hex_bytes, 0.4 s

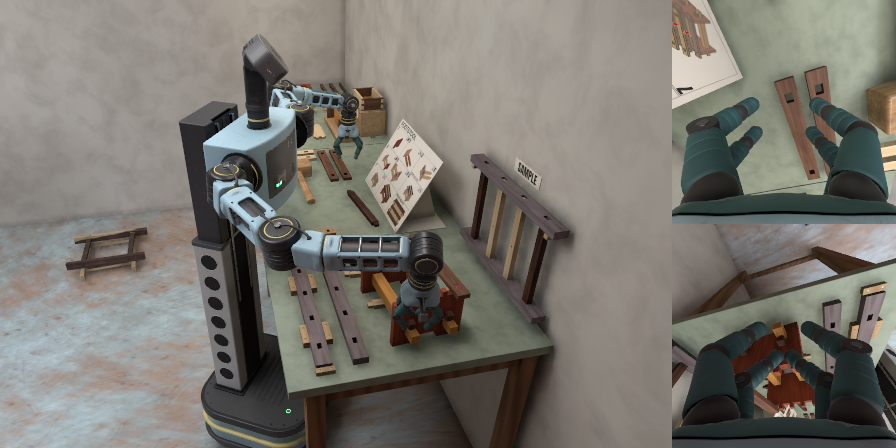R 182 815 897, 1 98 22, -100 0 4, 35, tips 18 -25 131, 19 25 131, -19 8 131, -19 -8 131. L 50 900 1991, 0 100 -2, -100 1 9, 51, tips 19 34 131, 19 -33 131, -19 -33 131, -19 34 131. Base. Camera 1010, 0 53 85, 100 0 0

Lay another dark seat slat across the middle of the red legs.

7FB7FE800800800800B148008008008008008008008008008008008005448ACA1A8097FB5728A9800800800800800800800800800800800800800800800
